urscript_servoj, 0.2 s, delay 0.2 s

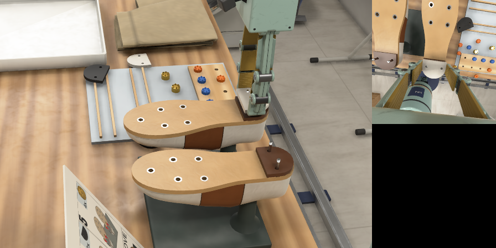R joints 13 6 131 0 44 -13, 483 -105 1068, 0 0 -100, -1 -100 0, 71. Torso joints 45. Base. Camera 818 810 1737, -17 -77 -62, -98 18 5
servoj([0.2272, 0.0977, 2.2801, 0.0006, 0.7659, -0.2194])
rq_move(152)
set_torso([0.045])
set_base([0.000, 0.000, 0.0000])

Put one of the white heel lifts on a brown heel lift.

servoj([0.2262, 0.1085, 2.2929, 0.0004, 0.7402, -0.2183])
rq_move(169)
set_base([0.000, 0.000, 0.0001])
